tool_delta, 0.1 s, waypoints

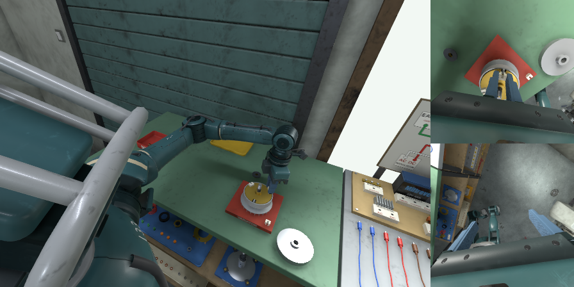R 207 311 -128, 0 100 0, 17 0 -98, 110. L 217 532 494, 0 100 0, 2 0 -100, 16. Base. Camera 633, 3 58 81, 100 -4 0

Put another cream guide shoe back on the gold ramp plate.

R500500499 L500500504499500501484 B500500501
